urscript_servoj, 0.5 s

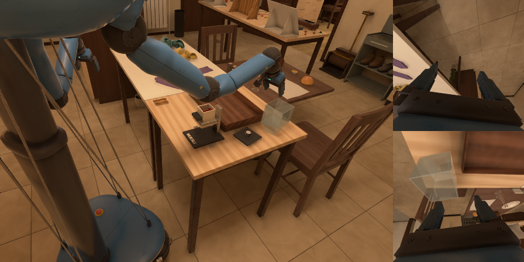R joints 33 44 67 5 -81 -10, 678 -580 1017, 47 -20 -86, 39 92 0, 72. L joints 24 1 129 0 -105 0, 452 382 980, 38 17 -91, -41 91 0, 94. Torso joints 704. Base. Camera -412 -634 1555, 72 29 -63, 42 -90 6
servoj([0.5748, 0.7648, 1.1675, 0.0898, -1.4065, -0.1697]) # right
rq_move(60) # right
servoj([0.4212, 0.0261, 2.2458, 0.0003, -1.8375, -0.0037]) # left
rq_move(0) # left
set_torso([0.704])
set_base([0.000, 0.000, 0.0000])

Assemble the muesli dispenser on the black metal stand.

servoj([0.5749, 0.8058, 0.9875, 0.0888, -1.2572, -0.1693]) # right
servoj([0.4201, 0.0264, 2.2455, -0.0009, -1.8379, -0.0030]) # left
set_base([0.000, 0.000, -0.0002])
